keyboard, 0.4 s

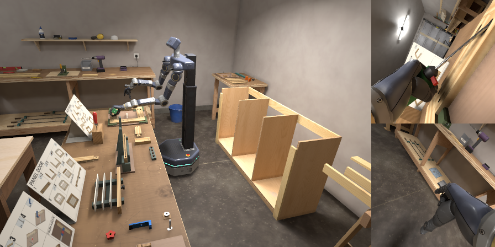R -667 883 2611, -10 99 0, -74 -7 67, 72, tips 15 -12 123, 15 105 124, 6 43 74, -10 40 66, -21 39 60. L -672 865 1996, -52 74 -43, 84 54 -10, 0, tips 15 -36 119, 19 -49 122, 5 -43 120, -12 -46 120, -32 -55 110. Base. Camera 924, 1 42 91, 100 -3 0

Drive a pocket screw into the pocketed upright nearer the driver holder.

L> a1 f1 w1
